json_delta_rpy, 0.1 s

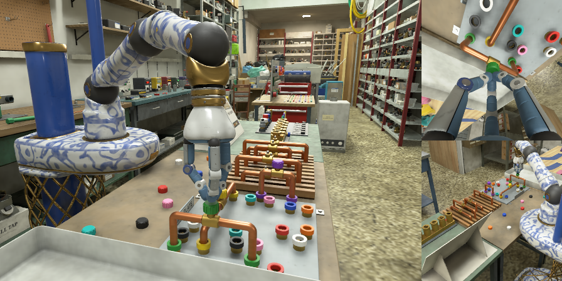R 583 -403 124, 6 -15 -99, 100 1 6, 0, tips 0 -7 148, 7 4 148, -7 4 148. Base. Camera 734 -857 338, -30 92 -24, 95 31 -1

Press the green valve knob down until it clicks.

{"arm": {"position": {"x": 0.0, "y": 0.8, "z": -1.3}}}
